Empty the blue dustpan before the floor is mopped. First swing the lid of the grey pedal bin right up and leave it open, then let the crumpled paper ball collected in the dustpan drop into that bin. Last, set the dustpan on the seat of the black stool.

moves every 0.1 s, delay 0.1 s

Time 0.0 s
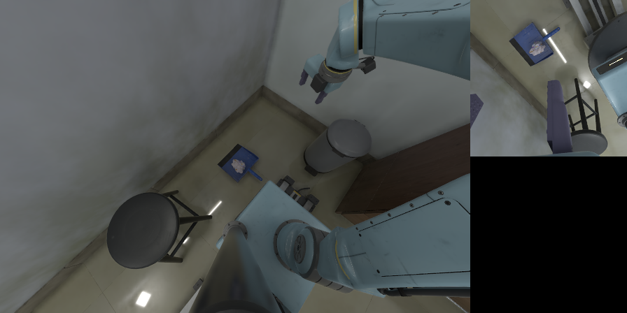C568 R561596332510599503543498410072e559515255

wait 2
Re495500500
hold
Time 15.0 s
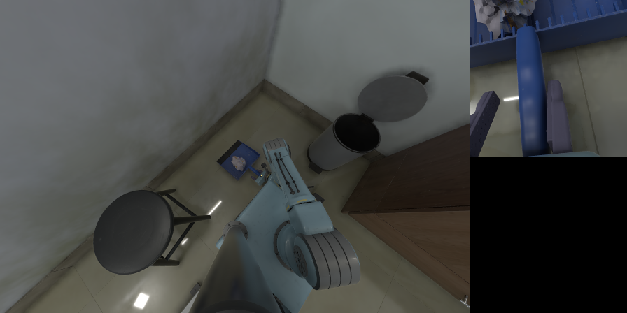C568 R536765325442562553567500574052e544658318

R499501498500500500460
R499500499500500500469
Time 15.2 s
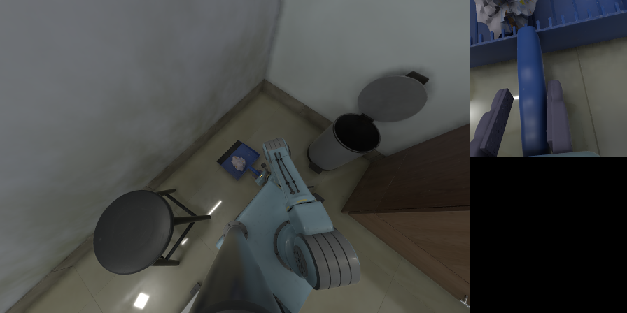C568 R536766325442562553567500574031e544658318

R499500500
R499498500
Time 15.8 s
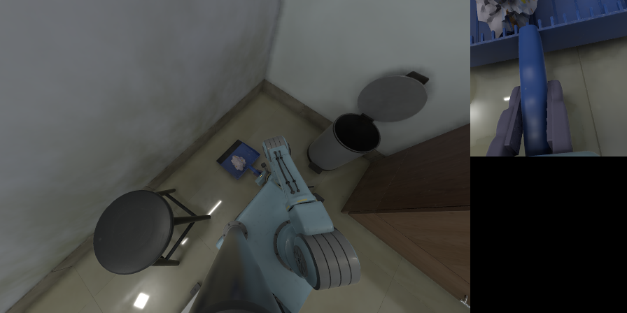C568 R536763325442562553568500574021e543655319

R500471501502500503500
R500479500502500503500
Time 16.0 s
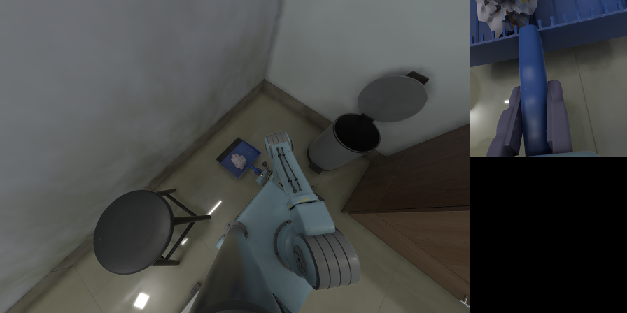C568 R536754325441560554568499574021e545649322

R500489500
hold
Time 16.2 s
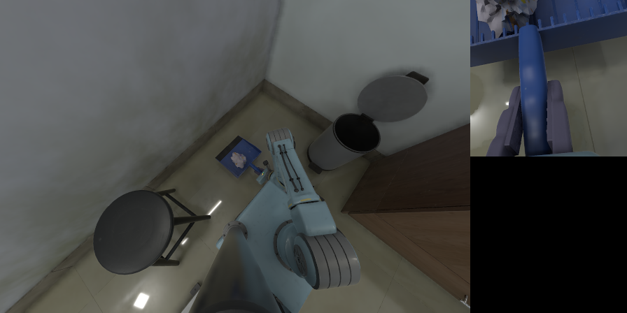C568 R536750325440558555568500574021e546645323

hold
hold
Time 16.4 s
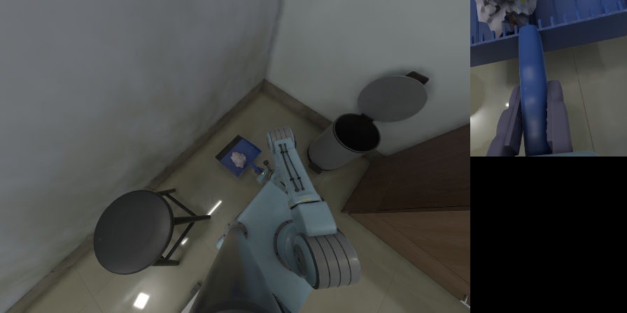C568 R536749325440558555568500574021e546645323

R501489499502501502500
R503476498e500484505
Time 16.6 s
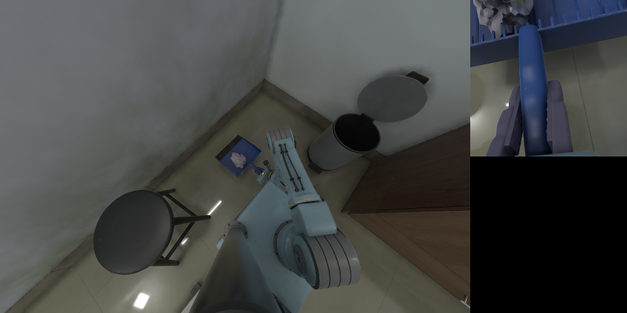C568 R536749325440558555568500574021e546645323

R509463497502502503500e499476507
R515456495502503503500e510469509
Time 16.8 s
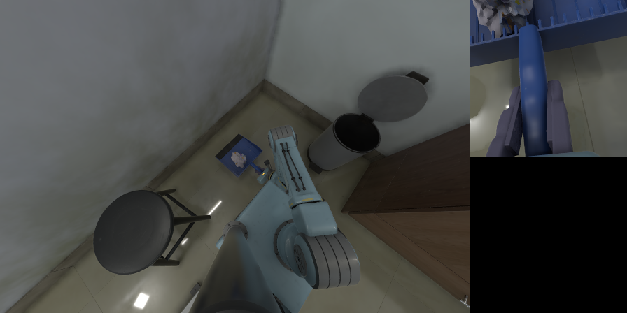C568 R536744324440557556568500573021e546641324

R522453492502505502500e524466509
R527453490502506502500e532464508
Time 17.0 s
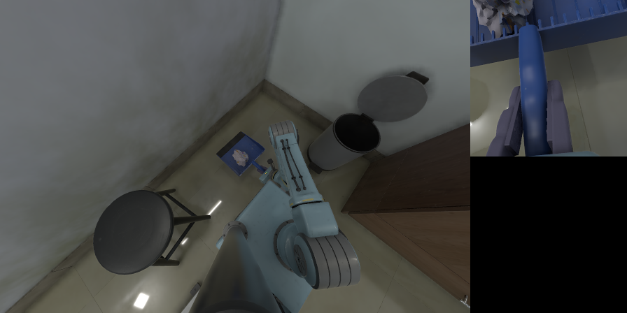C568 R539735323440555558570500571021e547635326

R530456489502507502500e538469504
R533458488502508501500e541471501
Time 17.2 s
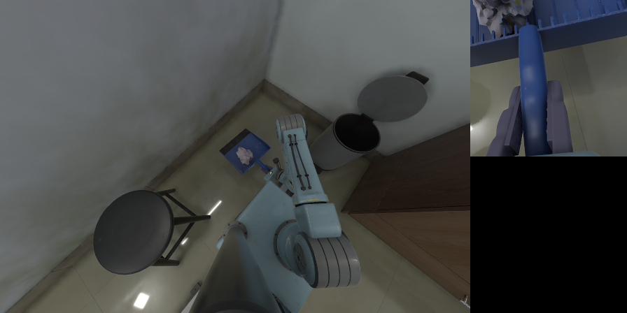C568 R545724321443555561573500568021e554627328

R536462487501508501500e540473499
R539462487501508501500e543472496
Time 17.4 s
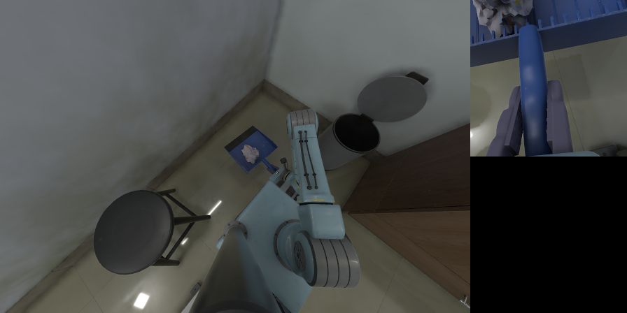C568 R552716318446554565577500564021e562621328

R539465487501509501500
R542466486502510501500
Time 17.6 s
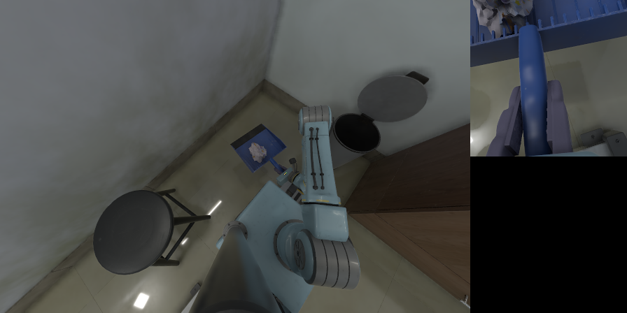C568 R561707315450554568581500559021e571614327

R544469486502509501500
R546470486501509501500
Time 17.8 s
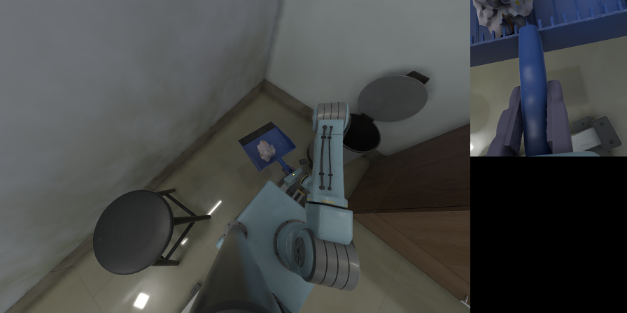C568 R570699312455553572585500553021e580609325

R546472486501510501500
R546475486501510501500
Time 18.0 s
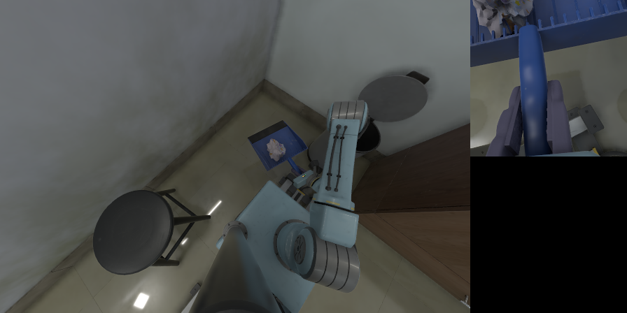C568 R580693309460553575588501547021e589603322

R549475485501511500500
R549476484501511500500
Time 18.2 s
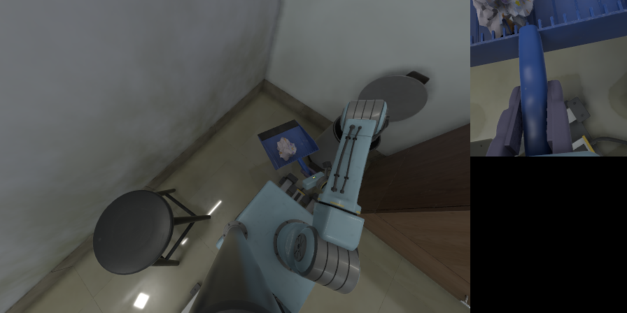C568 R590687306465553578592501540021e597598318

R549478482501512500500
R548480482500513500500e527480479
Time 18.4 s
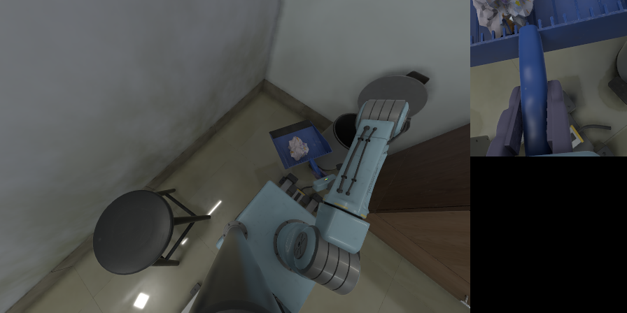C568 R601682302472553580595501532021e604593313

R549480480500515500500
R548481478500516500500
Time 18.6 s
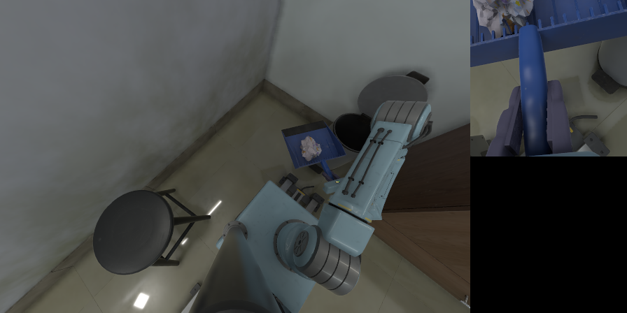C568 R611678298480554582597501523021e610589308

R544483475500517501500
R537485475500518501500
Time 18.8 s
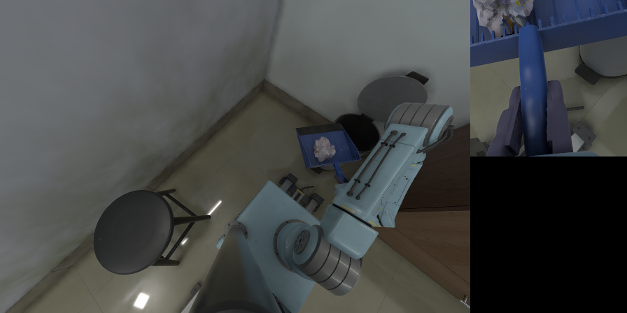C568 R622674293490555583599501511021e615585303

R531489474499518500500
R527492474498518500500
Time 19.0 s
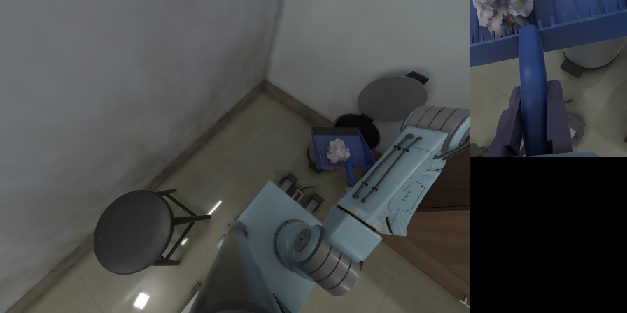C568 R630671288502555583600502497021e620581297

R525497476498517501500
R524500478497515501500
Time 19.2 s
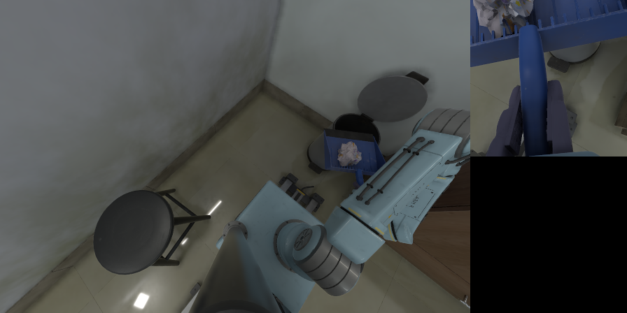C568 R636669282513557581599501483021e622578293

R520502484497511501500
R516503489498507500500
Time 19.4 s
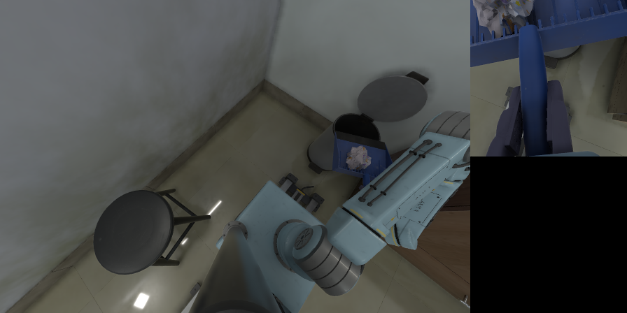C568 R641669277522560577596502472021e624577291

R509502494500503500500
hold
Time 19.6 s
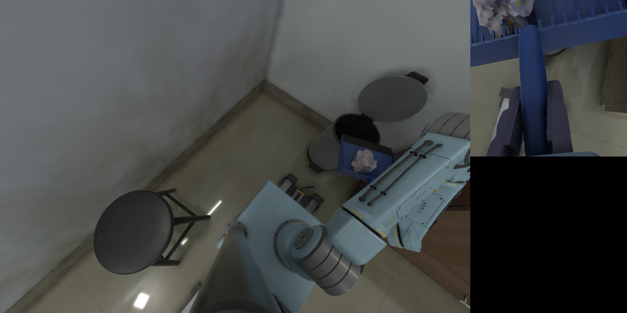C568 R645670274526562574594501466021e625578290

R500499501502500499500
hold
